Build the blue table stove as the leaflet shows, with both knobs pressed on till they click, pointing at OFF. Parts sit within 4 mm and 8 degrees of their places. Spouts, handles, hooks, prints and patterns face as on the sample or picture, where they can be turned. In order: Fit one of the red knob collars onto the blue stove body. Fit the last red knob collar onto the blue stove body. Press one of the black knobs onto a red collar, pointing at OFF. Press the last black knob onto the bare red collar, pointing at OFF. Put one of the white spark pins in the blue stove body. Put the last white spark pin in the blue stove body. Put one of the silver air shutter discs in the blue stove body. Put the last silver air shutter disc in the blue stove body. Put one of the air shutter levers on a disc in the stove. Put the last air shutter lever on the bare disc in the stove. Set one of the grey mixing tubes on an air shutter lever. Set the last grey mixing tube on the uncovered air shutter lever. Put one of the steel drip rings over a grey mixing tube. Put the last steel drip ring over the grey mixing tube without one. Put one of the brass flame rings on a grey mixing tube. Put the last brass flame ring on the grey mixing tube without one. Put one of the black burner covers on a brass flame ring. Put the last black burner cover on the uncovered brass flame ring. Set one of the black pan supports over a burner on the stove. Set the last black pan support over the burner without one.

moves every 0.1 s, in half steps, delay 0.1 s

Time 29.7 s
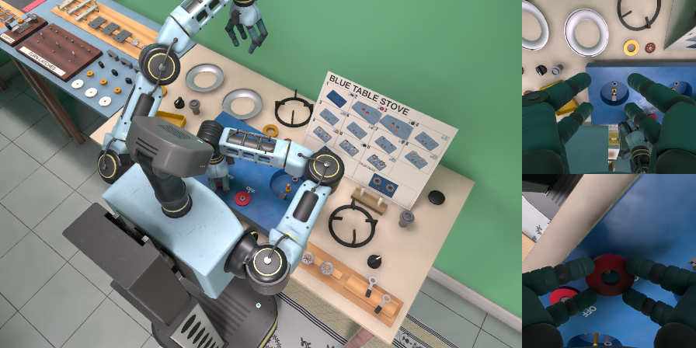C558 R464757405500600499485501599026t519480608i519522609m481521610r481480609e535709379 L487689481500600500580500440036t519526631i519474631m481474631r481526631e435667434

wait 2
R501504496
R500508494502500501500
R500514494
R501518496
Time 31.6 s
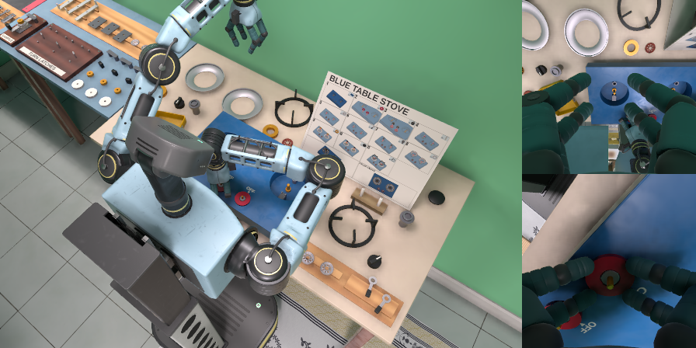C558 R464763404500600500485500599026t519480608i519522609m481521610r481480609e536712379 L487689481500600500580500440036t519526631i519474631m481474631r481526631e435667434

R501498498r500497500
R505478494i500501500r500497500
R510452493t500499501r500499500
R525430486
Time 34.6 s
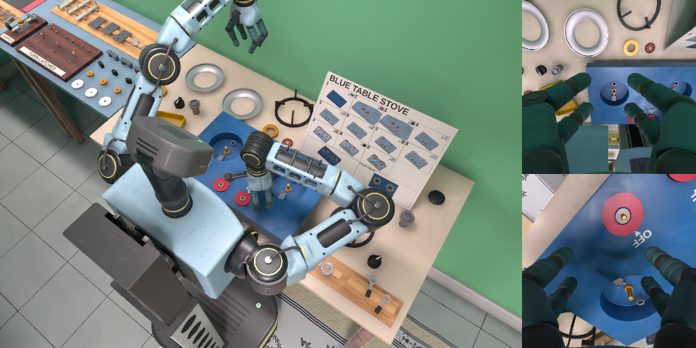C558 R499750388499600500479499598064t519460631i519540631m481541631r481458631e563710348 L487689481500600500580500440036t519526631i519474631m481474631r481526631e435667434

R614512443498490499500t500512500i500488500m500488500r500512500
R614512443498490499500t500511500i500489500m500488500r500512500
R614514443499488498500t500503500i500495500m500496500r500504500
R614514443499488496500t500506498i500490498m500490498r500510498
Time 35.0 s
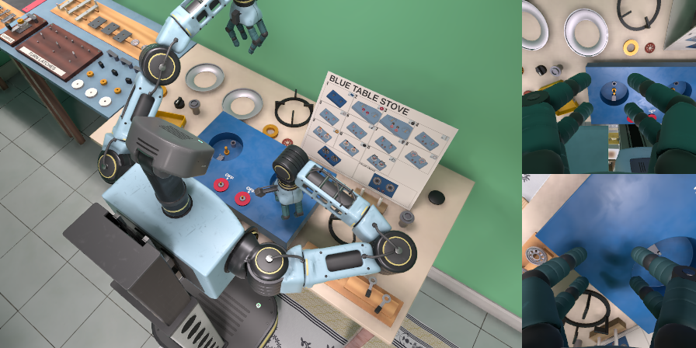C558 R519752379499600500473499596040t519472631i519528631m481529631r481471631e569713322 L487689481500600500580500440036t519526631i519474631m481474631r481526631e435667434

R614512443499488496500t500502500i500498500m500498500r500502500
R615512445499490496500t500506499i500494499m500493499r500507499
R615512445499490498500t500501500i500499500m500498500r500502500
R615512445499490498500t500499500i500501500m500500501r500500501
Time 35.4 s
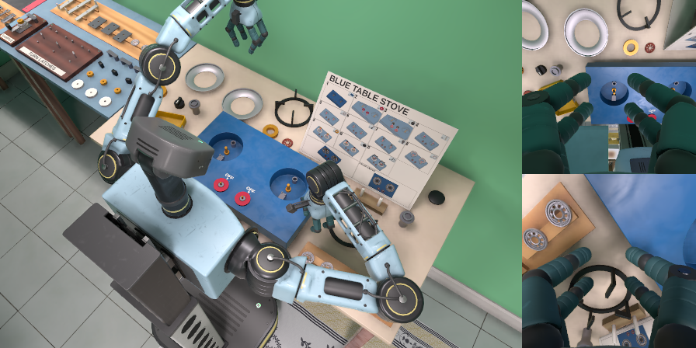C558 R539754369499600501467499594031t519476630i519523630m481524630r481476631e565712298 L487689481500600500580500440036t519526631i519474631m481474631r481526631e435667434

R614512443499490498500i500503501m500502501r500498501
R614512443499490498500
R615512445499490498500m500501500r500499500
R615514445499490498500
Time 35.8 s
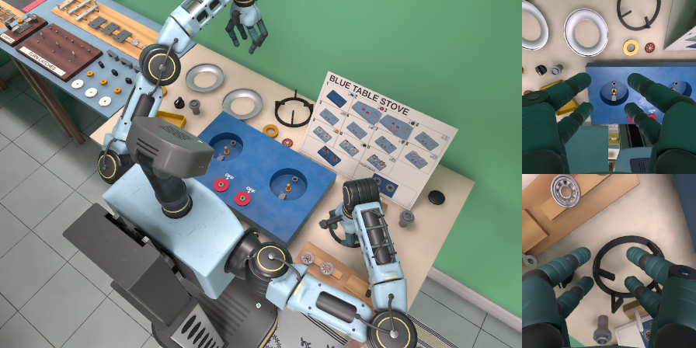C558 R559756360499600501461499592036t519474631i519526631m481526631r481474631e558709283 L487689481500600500580500440036t519526631i519474631m481474631r481526631e435667434

R613514445499492496500
R607516447499492496500
R582524459
R554530471
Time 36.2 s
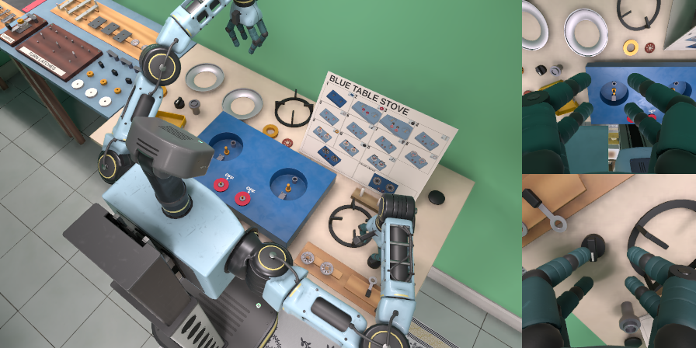C558 R577758351499600501457499590036t519474631i519526631m481526631r481474631e554708278 L487689481500600500580500440036t519526631i519474631m481474631r481526631e435667434

R525526486
hold
hold
hold
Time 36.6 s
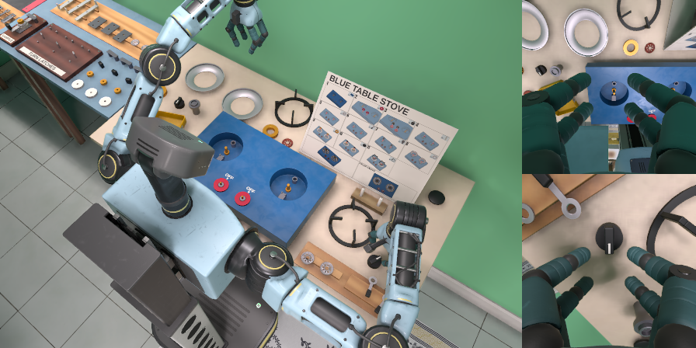C558 R581761349500600500456500590036t519474631i519526631m481526631r481474631e554708277 L487689481500600500580500440036t519526631i519474631m481474631r481526631e435667434

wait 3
R498500501
hold
hold
R496514501t500504501i500495500m500495500r500505500
R496528499499500502500
R496542499t500505500i500495500m500495500r500505500
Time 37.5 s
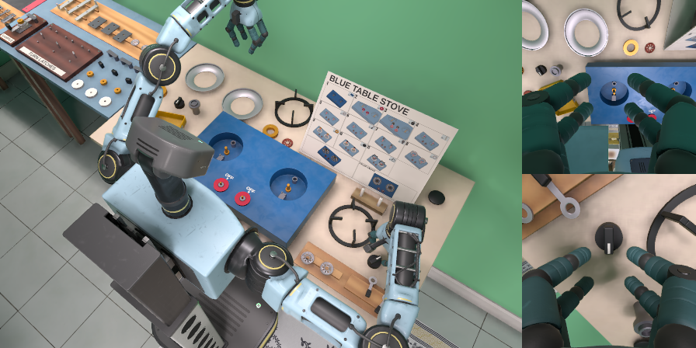C558 R580763350500600500456500590031t519476631i519523631m481523631r481477631e554708278 L487689481500600500580500440036t519526631i519474631m481474631r481526631e435667434

R496544499t500506500i500495500m500495500r500505500
R496536501t500506500i500495500m500495500r500505500
R496524499t500505500i500495500m500495500r500505500
Rt500506500i500495500m500495500r500505500
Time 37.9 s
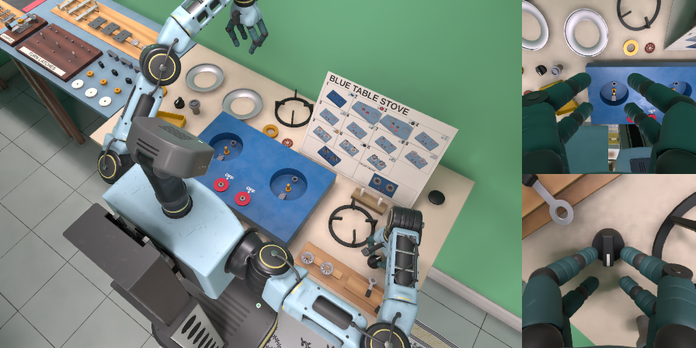C558 R580770350499600499456500590019t519483631i519518631m481518631r481482631e555708278 L487689481500600500580500440036t519526631i519474631m481474631r481526631e435667434

Rt500506500i500495500m500495500r500505500
Rt500506500i500495500m500495500r500505500
Rt500506500i500495500m500495500r500505500
Rt500501500i500499500m500495500r500505500
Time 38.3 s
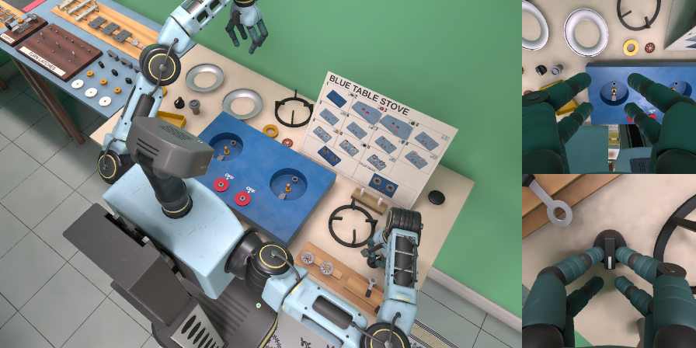C558 R580770350499600500456500590009t519489632i519514632m481512631r481487631e554708278 L487689481500600500580500440036t519526631i519474631m481474631r481526631e435667434

Rm500495500r500505500
Rm500495500r500505500
Rm500495500r500505500
Rt500504498i500495498m500497498r500503498
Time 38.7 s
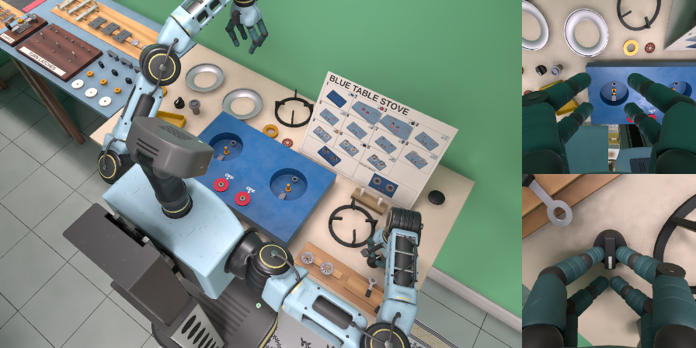C558 R580770350499600500456500590010t519488632i519514632m481507631r481493631e554708278 L487689481500600500580500440036t519526631i519474631m481474631r481526631e435667434

R498502501t500508497i500489496m500492496r500508496
Rt500512495i500483493m500487493r500513493
R498498501t500512495i500482492m500486492r500514492
R496476499
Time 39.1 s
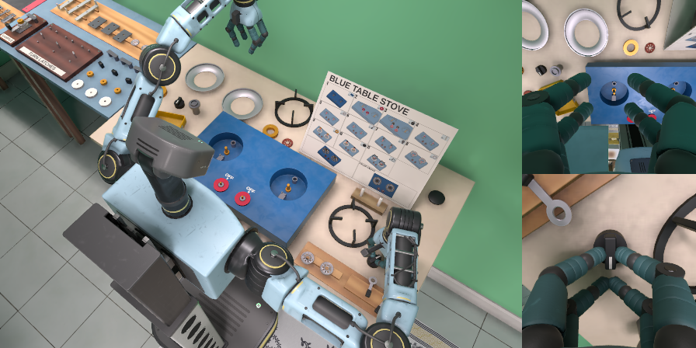C558 R580770350499600500456500590007t519490631i519513631m481506630r481494630e555708278 L487689481500600500580500440036t519526631i519474631m481474631r481526631e435667434

R489452503499498498500m500487493r500513493
R472426512499494498500
R451412523500492500500
R427416535500488500500
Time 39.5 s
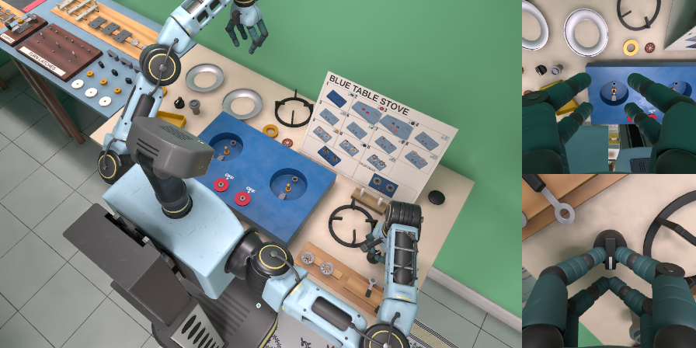C558 R576759352500600500454500589007t519490631i519513631m481505630r481494630e555708278 L487689481500600500580500440036t519526631i519474631m481474631r481526631e435667434

R410428542500486500500
R397444548500486500500
R390456550501484502500
R386466553501484502500e540506570
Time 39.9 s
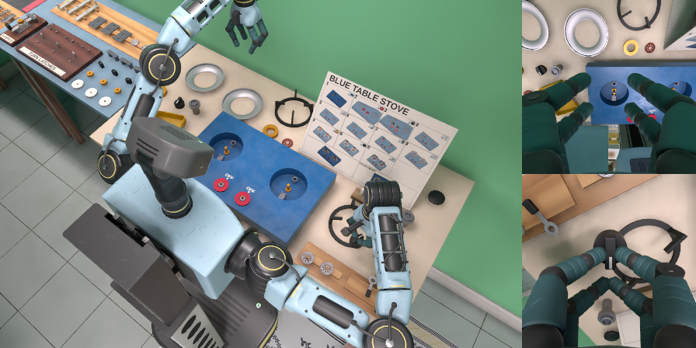C558 R560748359501600500447500585007t519490631i519513631m481505630r481494630e559709285 L487689481500600500580500440036t519526631i519474631m481474631r481526631e435667434

R385474553499482502500e541502582 Le501502502
R383480556501482502500
R383484554500482500500
R383484554500482500500
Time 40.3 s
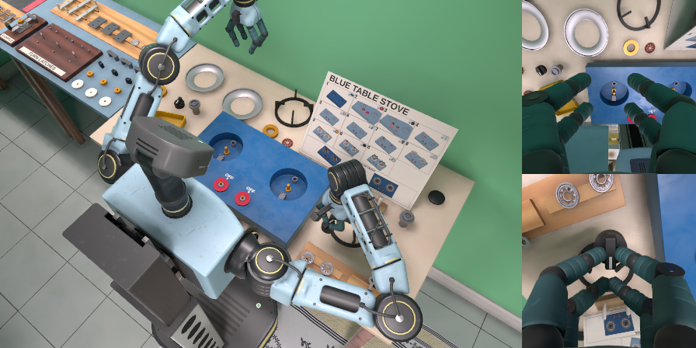C558 R540744369501600500438501579007t519490631i519513631m481505630r481494630e566709300 L487689481500600500580500440036t519526631i519474631m481474631r481526631e435667435

R381486555501482502500
R381486555501482502500
R381486555501482502500e499480644
R381488555501482502500e484460641
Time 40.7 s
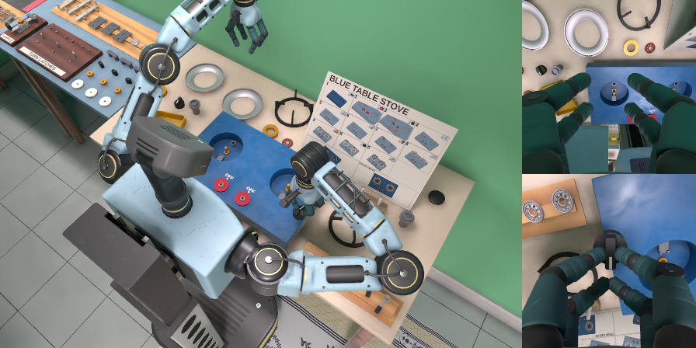C558 R520741378501600500430501572007t519490631i519513631m481505630r481494630e569708324 L487689481500600500580500440036t519526631i519474631m481474631r481526631e435667435

R381490557501482502500e472456636
R381496555501484502500e460460631
R381502555501486502500
R383514554501486502500
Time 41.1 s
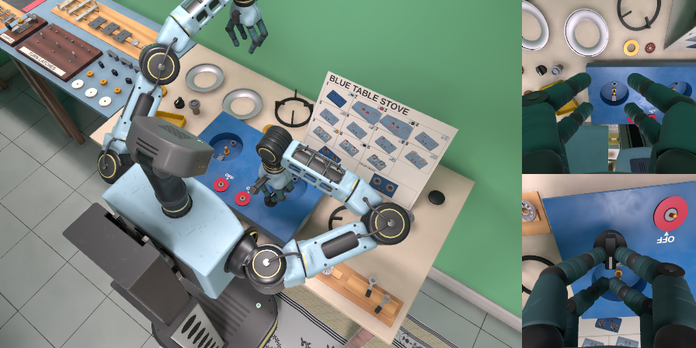C558 R500739388501600499424501564007t519490631i519513631m481505630r481494630e562701348 L487689481500600500580500440036t519526631i519474631m481474631r481526631e435667435

R390526550501488502500
R415538538502490501500
R442546524502494501500
R470536511
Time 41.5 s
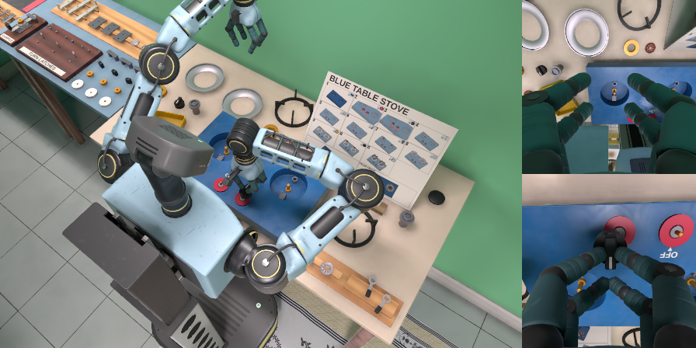C558 R485745395501600499420502560007t519490631i519513631m481505630r481494630e552701364 L487689481500600500580500440036t519526631i519474631m481474631r481526631e435667435

hold
hold
hold
hold
hold
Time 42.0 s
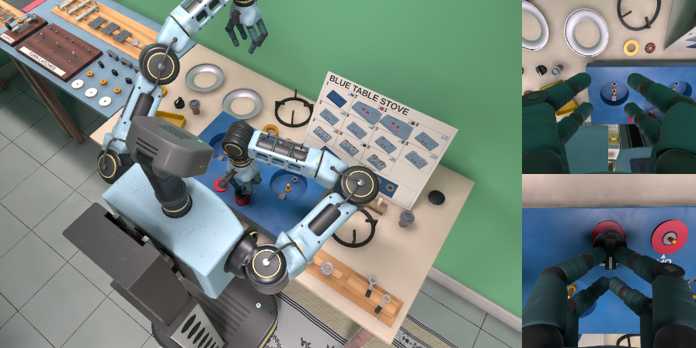C558 R483747396501600500419501559007t519490631i519513631m481505630r481494630e552702365 L487689481500600500580500440036t519526631i519474631m481474631r481526631e435667435

R499502498
R501504498
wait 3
R499504498
R501510498499498502500
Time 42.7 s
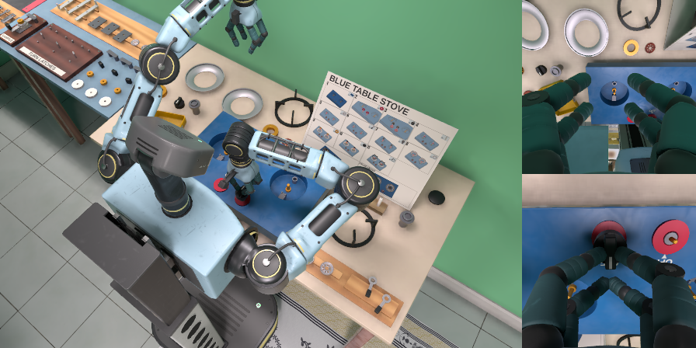C558 R484747396501600500419500559007t519490631i519513631m481505630r481494630e552702365 L487689481500600500580500440036t519526631i519474631m481474631r481526631e435667435

R501516496
R501520496
R499520498500500500500
R498518499
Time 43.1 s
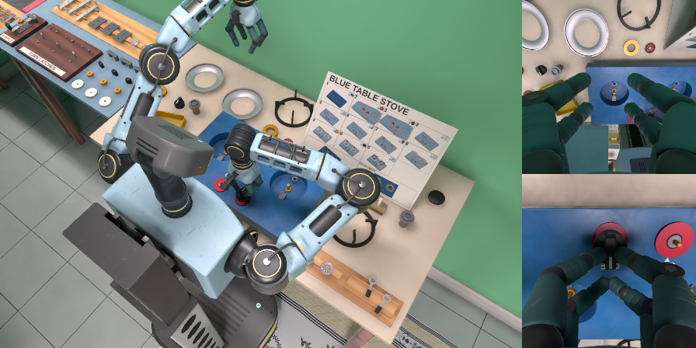C558 R484750396499600499419500559007t519490631i519513631m481505630r481494630e553704364 L487689481500600500580500440036t519526631i519474631m481474631r481526631e435667435

R498512499
hold
hold
R499502498
hold
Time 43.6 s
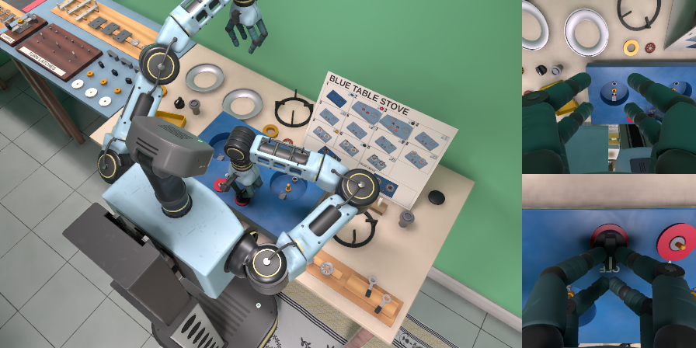C558 R484752396500600499419500559007t519490631i519513631m481505630r481494630e553705364 L487689481500600500580500440036t519526631i519474631m481474631r481526631e435667435

hold
R499508498
R499514498
R499518498
R499520498
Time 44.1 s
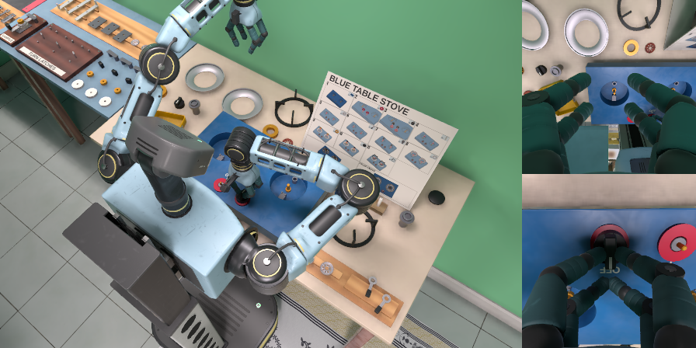C558 R484752396500600499419500559006t519490631i519513631m481505630r481494630e553705364 L487689481500600500580500440036t519526631i519474631m481474631r481526631e435667435

R499526498
R499528498
R499526498
hold
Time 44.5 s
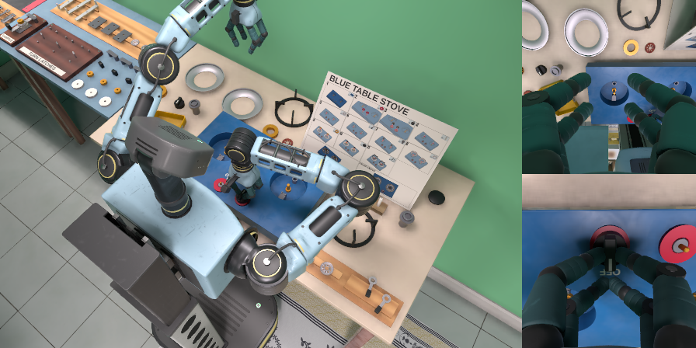C558 R484753396499600499419500559006t518491630i519513630m481505630r481494630e553706364 L487689481500600500580500440036t519526631i519474631m481474631r481526631e435667435

hold
R499516498
R499506498
R499498498
R498492499
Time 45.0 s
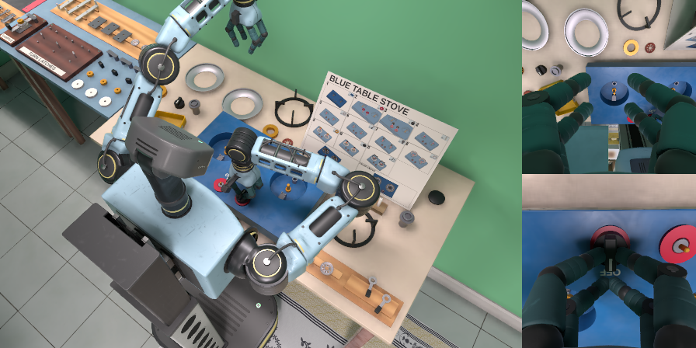C558 R484753396499600498419500559006t518491630i519513630m481505630r481494630e553706364 L487689481500600500580500440036t519526631i519474631m481474631r481526631e435667435

hold
R498496499
hold
hold
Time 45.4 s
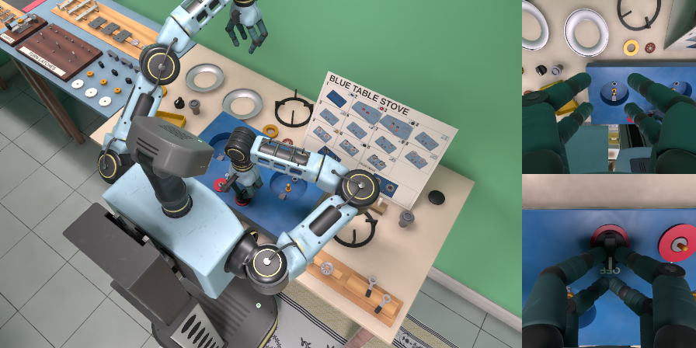C558 R484752396500600499419500559007t519490631i519513631m481505630r481494630e553705364 L487689481500600500580500440036t519526631i519474631m481474631r481526631e435667435

R499500498t500509496i500487495m500490495r500510495 L477518494500498500500t500506500i500494500m500494500r500506500
R499502498t500503499i500496499m500497499r500503499 L455536490500496500500r500507500e409474523
Rt500499500i500501500m500501500r500499500 L429560486500492500500r500506500e367482538
R498498499t500496500i500503500m500503500r500497500 L415574482499488498500e356500541
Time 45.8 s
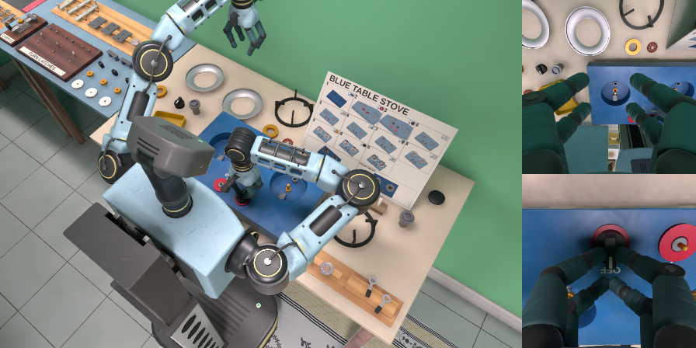C558 R484752396500600500419500559008t519490631i519514631m481506630r481494630e553705364 L483693480500600500581500442045t519531631i519470631m481470631r481530631e422663438

R502478499t500495500i500505500m500505500r500495500 L408584480500486500500e359518538
R512456498t500484499i500515499m500517500r500483500 L406588478500484500500e368534533
R547452496t500487500i500511500m500517501r500483501 L406590478500482500500e378550532
R584460496500498500500i500507500 L406592480498480501500e387558526
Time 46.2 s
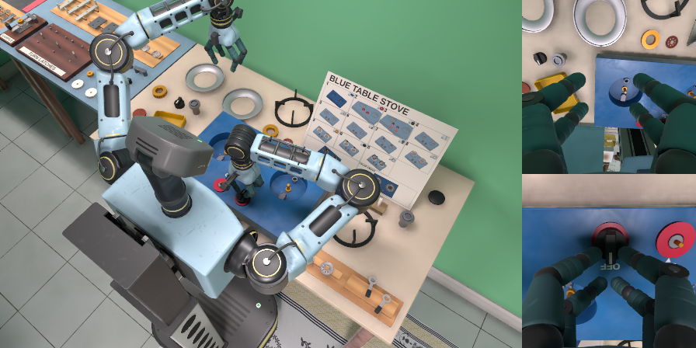C558 R485747396499600500419500559026t519480631i519522631m481515630r481485630e554703362 L467707478501600501586500449047t519532631i519468631m481468631r481532631e397668444

R615472495500496500500 L406592480498478501500e391570520
R628480495500494500500m500503500 L408592480499478502500e399574512
R632486494499494498500m500502500r500498500 L406592480499478502500e404586506
R632490494499494498500 L407592482499478502500
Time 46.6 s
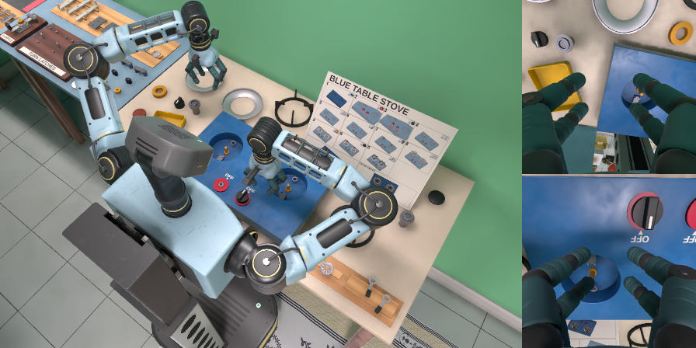C558 R504742396498600500418499557036t519474631i519526631m481525631r481475631e563704346 L451723475501600501592499461048t519532631i519468631m481468631r481532631e378681446

R632492496501494498500e527502410 L407594482498478501500
R634492495501492498500e521504418 L407596482499478502500e416598479
R634494495501492498500e514504429 L409596481499482502500e422602471
R632494494499492498500e509506441 L414594484499484502500e431600466
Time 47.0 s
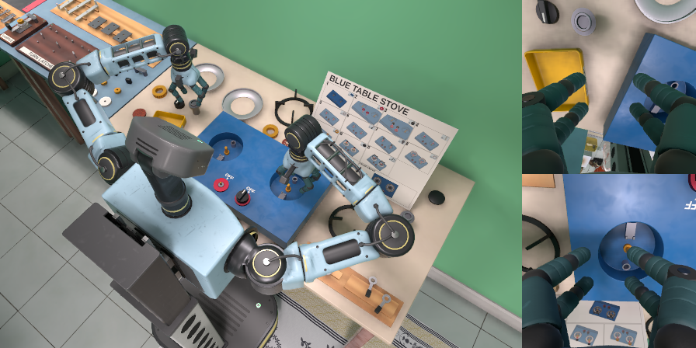C558 R527740395499600500415499553036t519474631i519526631m481526631r481474631e568706331 L435739472501600500596499473048t519532631i519468631m481468631r481532631e362698443

R632494494499492496500e506504450 L429584486499488502500
R634494493499492496500e503502461 L448568488499490502500
R634494495e502498470 L470542492
R634494495501494498500
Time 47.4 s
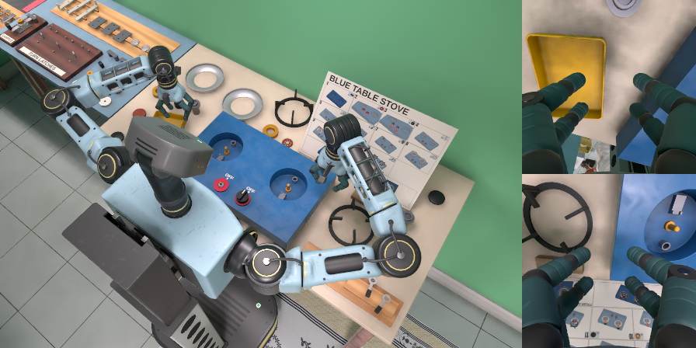C558 R550738395499600500413499549036t519474631i519526631m481526631r481474631e569706323 L423753470501600500598499481048t519532631i519468631m481468631r481532631e354710437

R632494496501494498500
R628494495501494498500
R609496494
R586498495
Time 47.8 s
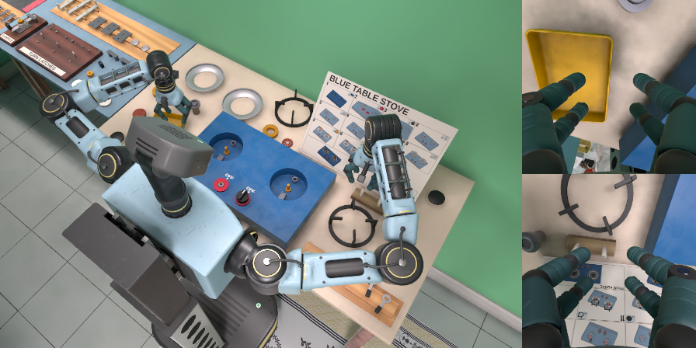C558 R573737394499600500411499546036t519474631i519526631m481526631r481474631e569706322 L423754470500600500598500481048t519532631i519468631m481468631r481532631e354711437

R551500497499498496500
R524502497
hold
hold
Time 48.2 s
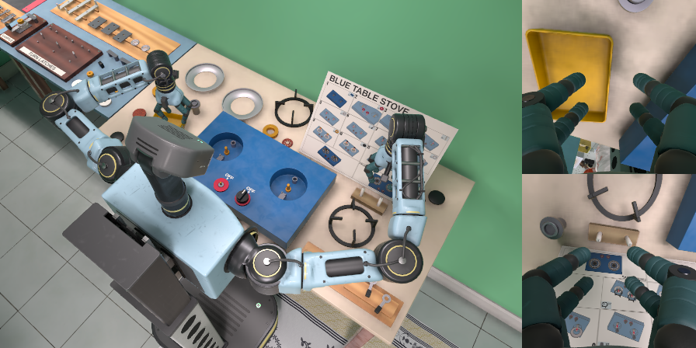C558 R581737394499600500411500545036t519474631i519526631m481526631r481474631e569706322 L423754470500600500598500481048t519532631i519468631m481468631r481532631e354710437

hold
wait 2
L498504499
hold
hold
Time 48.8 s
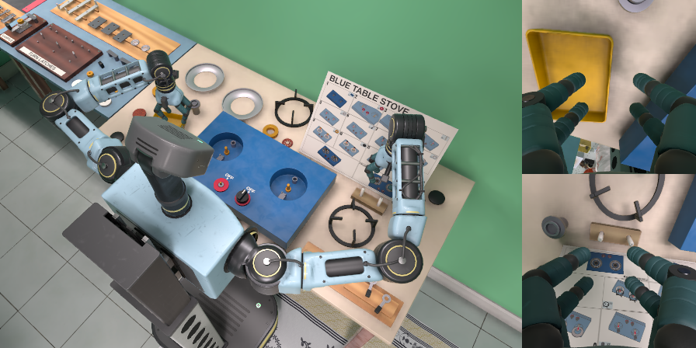C558 R582737394500600500411500545036t519474631i519526631m481526631r481474631e569706322 L423754470500600500598500481048t519532631i519468631m481468631r481532631e354711436

hold
B500501499
B500508495
B501521487
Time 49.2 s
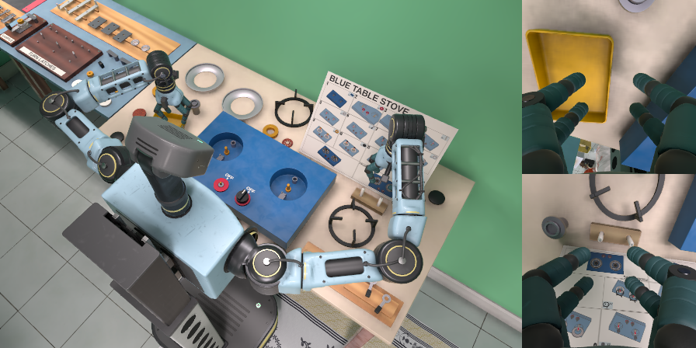C558 R581737394500600500411500545036t519474631i519526631m481526631r481474631e568706322 L423754470500600500598500480048t519532631i519468631m481468631r481532631e354711438

B502536478
B503548471
B503555467
B503555466
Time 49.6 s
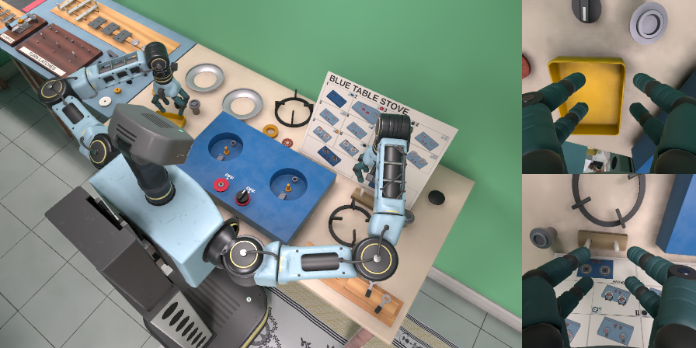C558 R569736396501600499415501552036t519474631i519526631m481526631r481474631e552706325 L417755485501600499596499473048t519532631i519468631m481468631r481532631e348710457

L514494490502500501500 B503550468
B503541473
R507504488502500501500 L507494488 B501529482
B500514492
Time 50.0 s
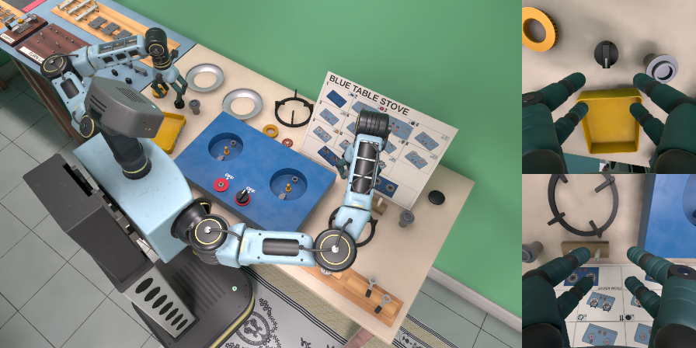C558 R561737397500600500419500559036t519474631i519526631m481526631r481474631e536706326 L416755497500600500594500465048t519532631i519468631m481468631r481532631e344709476

hold
R502502493
hold
hold
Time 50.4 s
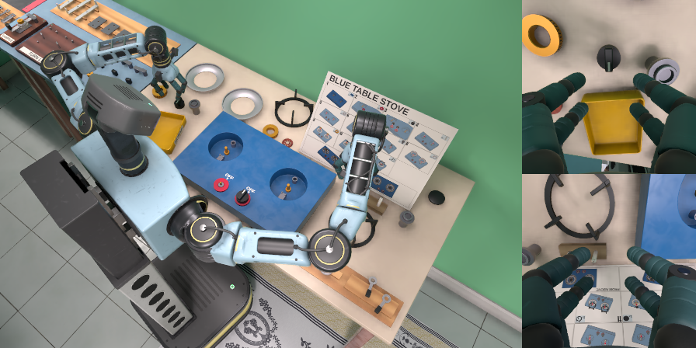C558 R561737396500600500419500559036t519474631i519526631m481526631r481474631e535706326 L416754497500600500594500465048t519532631i519468631m481468631r481532631e344709477

hold
hold
hold
hold
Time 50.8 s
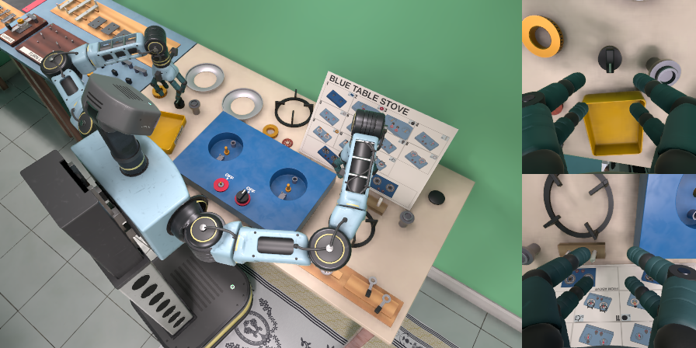C558 R560737397500600500419500559036t519474631i519526631m481526631r481474631e535706327 L416755498500600500594500465048t519532631i519468631m481468631r481532631e344710477

hold
hold
L499516498500498500500t500497500i500504500m500504500r500496500
L501532498500496500500t500495500i500505500m500505500r500495500
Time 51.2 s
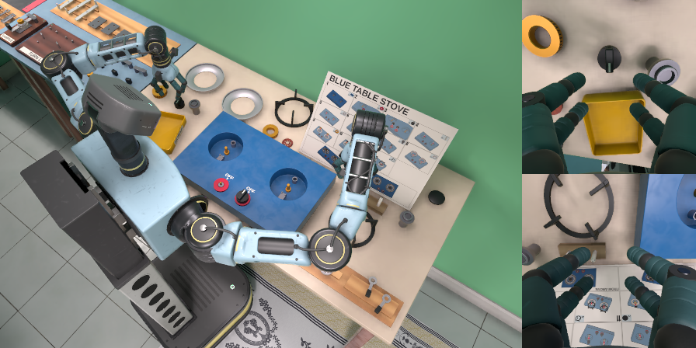C558 R560737397500600500419500559036t519474631i519526631m481526631r481474631e535706327 L416755498500600500594500465047t519532631i519469631m481469631r481532631e344710477

L501548498500496500500i500505500m500505500r500495500
L501556498500496500500t500495500i500505500m500505500r500495500
L501560498t500495500i500505500m500505500r500495500
L501556498500498500500t500495500i500505500m500505500r500495500
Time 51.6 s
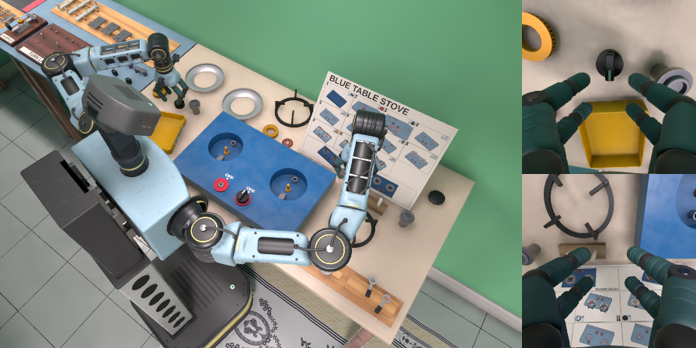C558 R560737397500600500419500559036t519474631i519526631m481526631r481474631e535706327 L416764498500600500595500467035t519525631i519475631m481475631r481526631e343711477

L501544496t500495500i500505500m500505500r500495500
L501528498t500495500i500505500m500505500r500495500
Lt500495500i500505500m500505500r500495500
Lt500495500i500505500m500505500r500495500
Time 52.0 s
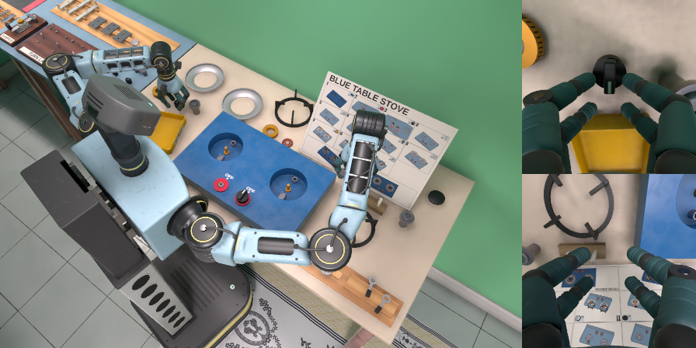C558 R560737397500600500419500559036t519474631i519526631m481526631r481474631e535706327 L416770498500600500595500468023t519519631i519480631m481480631r481520631e344711477

Lt500495500i500505500m500505500r500495500
Lt500495500i500505500m500505500r500495500
Lt500495500i500505500m500505500r500495500
Lt500495500i500505500m500505500r500495500
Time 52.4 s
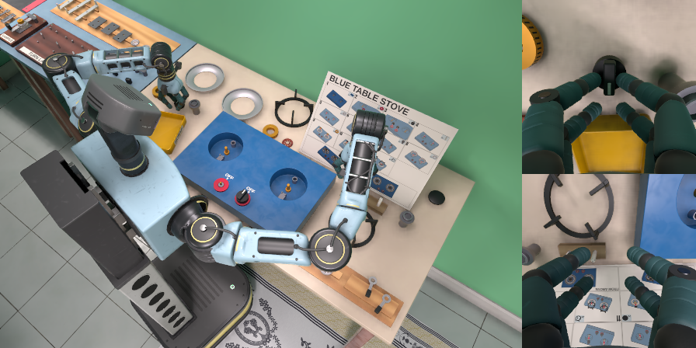C558 R560737397500600500419500559036t519474631i519526631m481526631r481474631e535706327 L416770498500600500595500468012t519513631i519486631m481486631r481515631e344711477

Lt500495500i500505500m500505500r500495500
Lt500500499i500501500m500505500r500495500
Lt500501500m500505500r500495500
Li500500499m500505500r500495500
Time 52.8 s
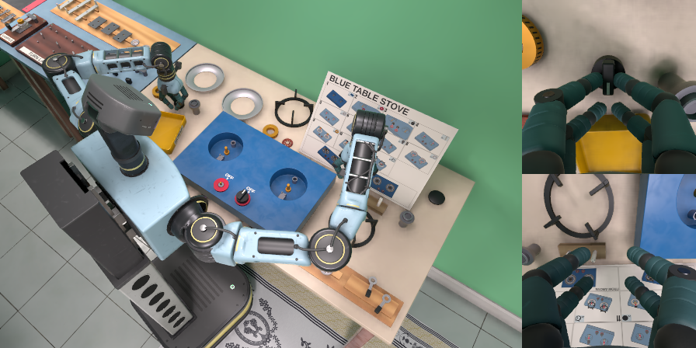C558 R560737397500600500419500559036t519474631i519526631m481526631r481474631e535706327 L416770498500600500595500468010t519513631i519486632m481491631r481509631e344711477

Li500503499m500503500
Lt500495498i500508497m500505497r500495497
Lt500491496i500515494m500511494r500489494
Lt500488495i500518492m500515492r500485492
Lr500486493
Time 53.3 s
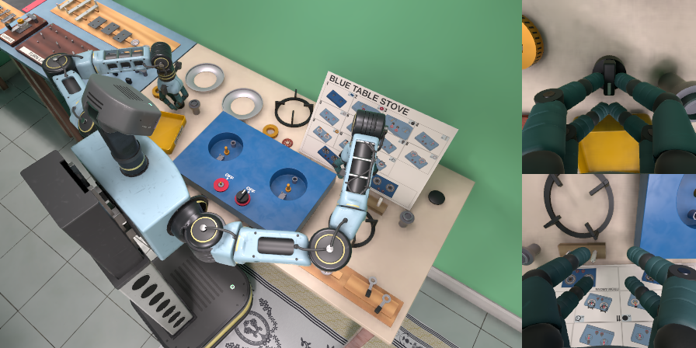C558 R560737397500600500419500559036t519474631i519526631m481526631r481474631e535706327 L416770498500600500595500468007t519512631i519488631m481494630r481506630e344711477

L501500496
L503500495
hold
L501500496
hold
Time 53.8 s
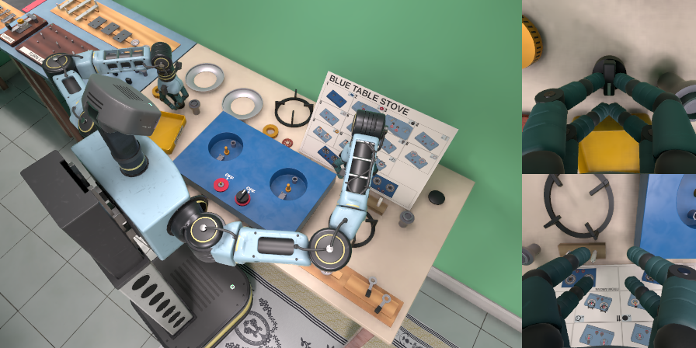C558 R560737397500600500419500559036t519474631i519526631m481526631r481474631e535706327 L416770498500600500595500468007t519511631i519489631m481495630r481506630e344711477

hold
hold
L501476496500506500500
L502448493500516500500
L508414485500538500500
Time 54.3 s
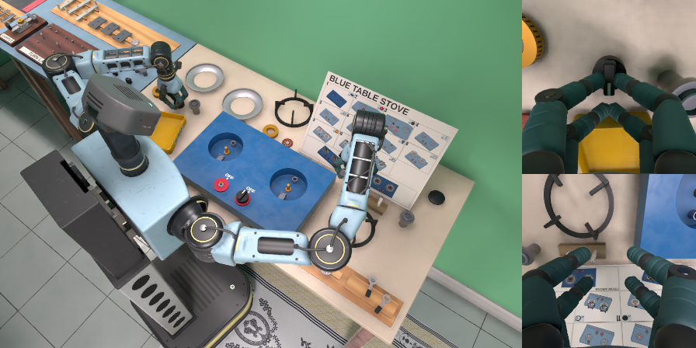C558 R560737397500600500419500559036t519474631i519526631m481526631r481474631e535706327 L416767497500600500593500465007t519511631i519489631m481495630r481506630e343711477

L517398472500558500500
L531402449500578500500
L543416427500592500500
L552442407500600500500
